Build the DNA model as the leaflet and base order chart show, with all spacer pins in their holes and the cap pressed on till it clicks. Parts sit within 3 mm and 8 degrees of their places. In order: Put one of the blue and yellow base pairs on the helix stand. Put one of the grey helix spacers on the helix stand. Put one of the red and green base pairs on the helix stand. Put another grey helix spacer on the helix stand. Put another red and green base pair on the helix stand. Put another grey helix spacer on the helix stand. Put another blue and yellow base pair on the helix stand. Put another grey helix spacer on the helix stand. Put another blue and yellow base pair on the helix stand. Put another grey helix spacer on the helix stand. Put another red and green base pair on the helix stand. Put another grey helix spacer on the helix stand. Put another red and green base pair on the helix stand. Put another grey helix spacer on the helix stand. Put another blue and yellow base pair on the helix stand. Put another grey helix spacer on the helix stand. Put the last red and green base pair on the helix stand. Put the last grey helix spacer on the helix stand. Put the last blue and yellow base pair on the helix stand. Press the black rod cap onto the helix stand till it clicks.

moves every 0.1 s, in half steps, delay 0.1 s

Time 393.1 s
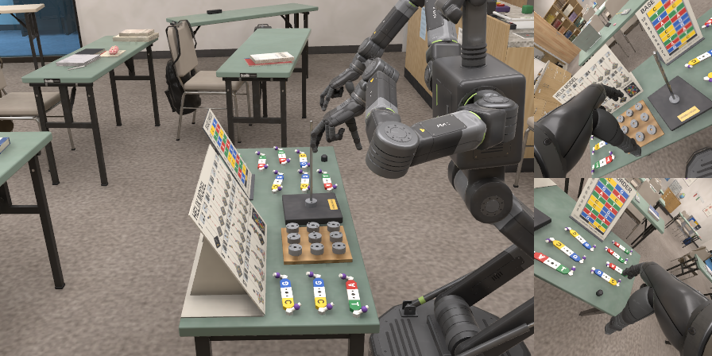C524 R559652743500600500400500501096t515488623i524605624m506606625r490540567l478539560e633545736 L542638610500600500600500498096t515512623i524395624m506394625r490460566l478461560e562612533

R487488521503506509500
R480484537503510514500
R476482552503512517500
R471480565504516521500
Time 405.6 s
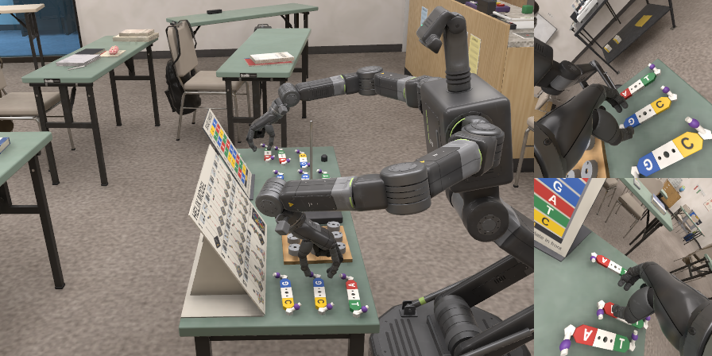C524 R488691749500600499400500506038t515521624i524573625m506573625r490540566l479539560e589633761 L525694542500600500400500501038t515479624i524427625m506427625r490460566l479461560e568628519

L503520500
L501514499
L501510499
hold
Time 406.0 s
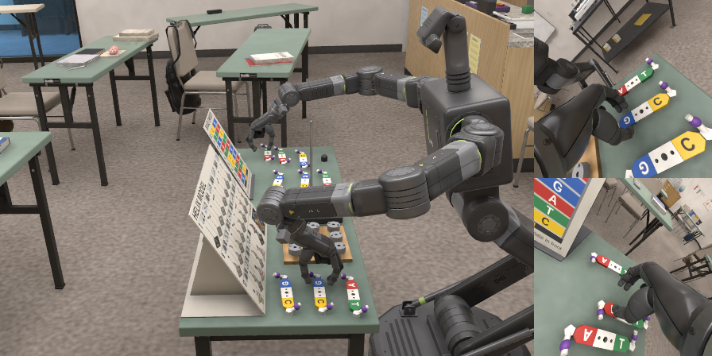C524 R488691749500600499400500505038t515521624i524573625m506573625r490540566l479539560e589633761 L525698542500600500400500501038t515479624i524427625m506427625r490460566l479461560e568630519

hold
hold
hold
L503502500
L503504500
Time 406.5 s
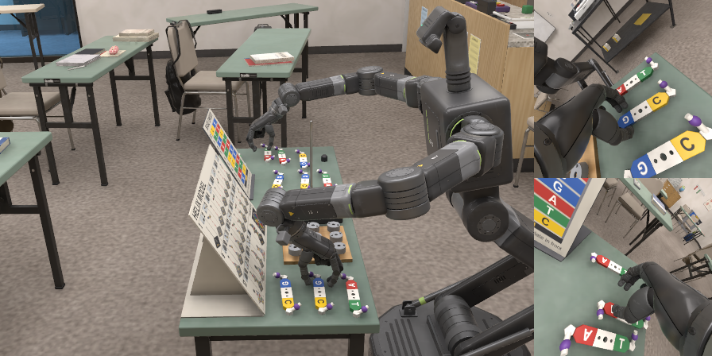C524 R488691749500600499400500506038t515521624i524573625m506573625r490540566l479539560e589633761 L525699542500600500400500501038t515479624i524427625m506427625r490460566l479461560e568630520

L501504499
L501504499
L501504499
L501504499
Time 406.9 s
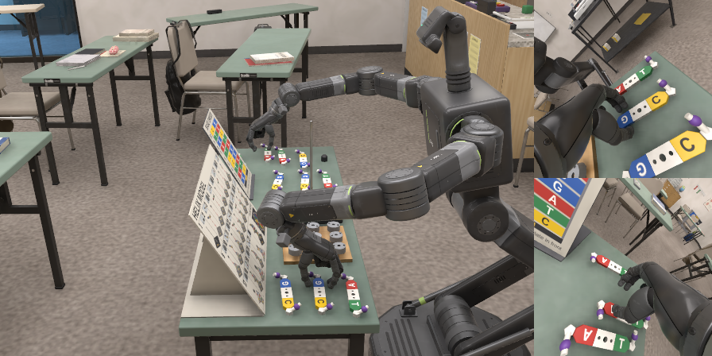C524 R488691749500600499400500506038t515521624i524573625m506573625r490540566l479539560e589633761 L525700542500600500400500501038t515479624i524427625m506427625r490460566l479461560e568631520

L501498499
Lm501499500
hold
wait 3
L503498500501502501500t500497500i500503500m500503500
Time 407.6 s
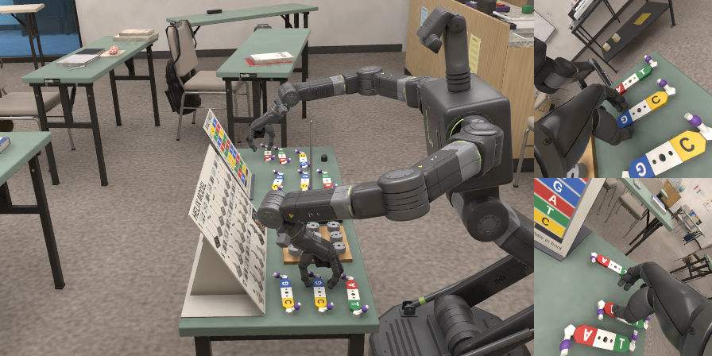C524 R488691749500600499400500505038t515521624i524573625m506573625r490540566l479539560e589633761 L525700542500600500400500501038t515479624i524427625m507426625r490460566l479461560e568631520

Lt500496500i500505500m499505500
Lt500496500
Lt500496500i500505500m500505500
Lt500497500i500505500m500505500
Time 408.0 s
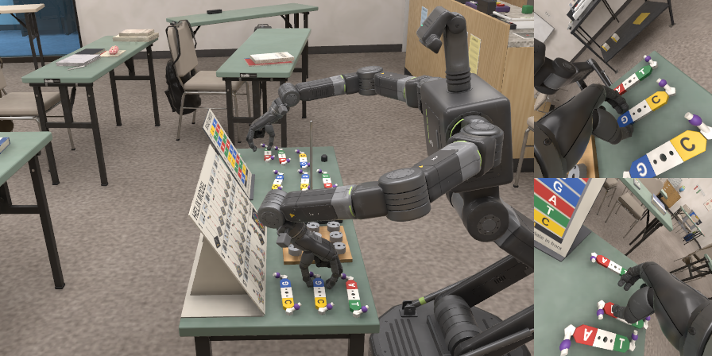C524 R488691749500600499400500505038t515521624i524573625m506573625r490540566l479539560e589633761 L525700542500600500400500502029t515475624i524432625m506431625r490460566l479461560e568631519

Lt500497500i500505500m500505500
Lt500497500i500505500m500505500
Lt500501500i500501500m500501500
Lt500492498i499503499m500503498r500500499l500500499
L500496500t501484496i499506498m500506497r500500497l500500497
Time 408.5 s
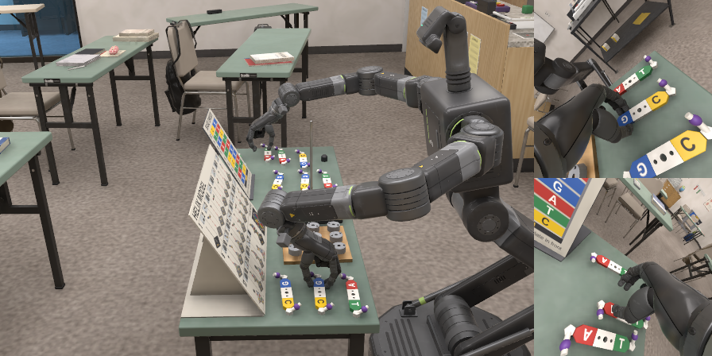C524 R488691749500600499400500506038t515521624i524573625m506573625r490540566l479539560e589633761 L525700542500600500400500502024t515474624i524436625m506436625r490460566l479461560e568631519

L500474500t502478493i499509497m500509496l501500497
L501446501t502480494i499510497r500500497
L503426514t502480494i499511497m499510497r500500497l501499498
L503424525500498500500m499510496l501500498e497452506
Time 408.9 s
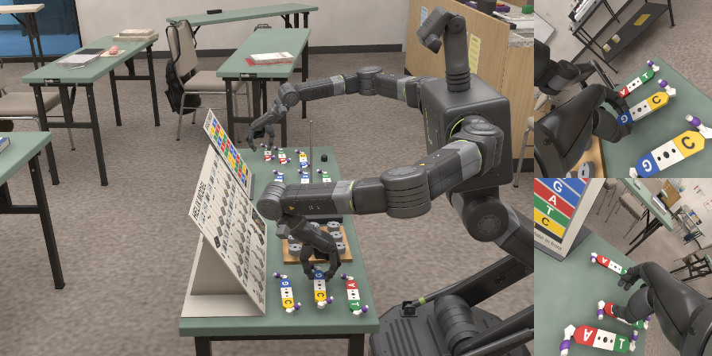C524 R488690749500600500400500505038t515521624i524573625m506573625r490540566l479539560e589633761 L525691543499600500400499502021t515472624i524436625m507436625r490460562l479460556e569628519

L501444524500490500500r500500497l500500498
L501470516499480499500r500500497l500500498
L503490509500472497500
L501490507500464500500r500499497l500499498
